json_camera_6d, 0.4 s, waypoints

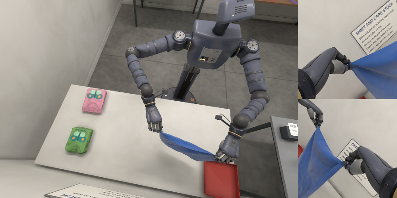R 55 165 763, 15 83 54, 25 49 -83, 0, tips 15 46 122, 21 54 125, 4 55 124, -12 51 122, -28 53 109. L 349 301 703, -27 79 55, 40 -43 81, 0, tips 15 -42 125, 23 -53 126, 4 -49 125, -12 -47 122, -28 -49 109. Base. Camera 1298, 1 -42 -91
{"right": {"position": [0.055, 0.165, 0.763], "rotation": [0.958, -0.256, 0.130, 0.245, 0.494, -0.834], "gripper": 0.000, "thumb": [0.015, 0.046, 0.122], "index": [0.021, 0.054, 0.125], "middle": [0.004, 0.055, 0.124], "ring": [-0.012, 0.051, 0.122], "little": [-0.028, 0.053, 0.109]}, "left": {"position": [0.349, 0.301, 0.703], "rotation": [-0.873, -0.444, 0.200, 0.404, -0.429, 0.808], "gripper": 0.000, "thumb": [0.015, -0.042, 0.125], "index": [0.023, -0.053, 0.126], "middle": [0.004, -0.049, 0.125], "ring": [-0.012, -0.047, 0.122], "little": [-0.028, -0.049, 0.109]}, "base": [0.000, 0.000, 0.000]}

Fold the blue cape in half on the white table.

{"right": {"position": [0.093, 0.120, 0.772], "rotation": [0.910, -0.372, 0.184, 0.356, 0.469, -0.808], "gripper": 0.000, "thumb": [0.017, 0.052, 0.119], "index": [0.020, 0.049, 0.122], "middle": [0.004, 0.053, 0.123], "ring": [-0.012, 0.051, 0.122], "little": [-0.028, 0.053, 0.109]}, "left": {"position": [0.365, 0.292, 0.696], "rotation": [-0.843, -0.489, 0.226, 0.453, -0.416, 0.789], "gripper": 0.000, "thumb": [0.016, -0.060, 0.119], "index": [0.020, -0.040, 0.122], "middle": [0.004, -0.046, 0.124], "ring": [-0.012, -0.047, 0.122], "little": [-0.028, -0.049, 0.109]}, "base": [0.000, 0.000, 0.000]}
